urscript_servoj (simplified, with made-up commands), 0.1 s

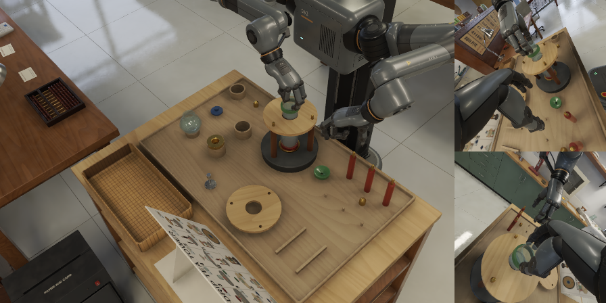R joints 105 36 -70 104 110 -54 1, 425 198 247, 0 2 -100, -1 100 2, 41, tips 17 17 124, 26 75 125, 6 75 125, -14 43 57. L joints 77 129 -67 119 146 -71 -54, 400 398 229, 0 0 -100, -50 87 0, 76, tips 16 0 124, 28 -93 125, 6 -93 125, -13 -41 66. Torso joints 544. Base. Camera 1092 943 1173, -33 -57 -75, -81 58 -9
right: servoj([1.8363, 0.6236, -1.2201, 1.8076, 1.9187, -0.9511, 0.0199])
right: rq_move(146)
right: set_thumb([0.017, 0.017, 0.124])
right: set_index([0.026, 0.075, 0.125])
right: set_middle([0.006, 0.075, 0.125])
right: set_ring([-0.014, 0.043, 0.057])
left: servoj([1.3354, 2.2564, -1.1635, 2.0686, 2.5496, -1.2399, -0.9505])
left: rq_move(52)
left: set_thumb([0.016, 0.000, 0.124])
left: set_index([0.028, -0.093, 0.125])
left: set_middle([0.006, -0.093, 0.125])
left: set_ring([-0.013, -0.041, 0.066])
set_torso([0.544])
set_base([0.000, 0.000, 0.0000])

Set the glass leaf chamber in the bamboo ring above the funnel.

right: servoj([1.8329, 0.6243, -1.2499, 1.8214, 1.9074, -0.9191, 0.0222])
right: rq_move(185)
right: set_thumb([0.019, 0.036, 0.120])
right: set_index([0.025, 0.065, 0.123])
right: set_middle([0.006, 0.065, 0.122])
right: set_ring([-0.013, 0.043, 0.057])
left: servoj([1.3349, 2.2563, -1.1644, 2.0688, 2.5494, -1.2390, -0.9512])
left: set_index([0.028, -0.094, 0.125])
